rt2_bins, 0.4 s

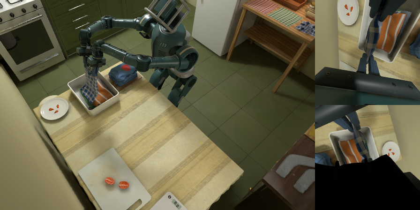R 587 -185 1039, 36 36 -86, 92 -2 38, 8. L 575 -82 1038, 40 9 -91, -91 -8 -40, 7. Base. Camera 840 1020 2180, -33 -47 -82, -82 57 1

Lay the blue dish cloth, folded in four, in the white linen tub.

0 98 125 95 125 155 138 243 98 125 95 124 156 127 242 128 128 128
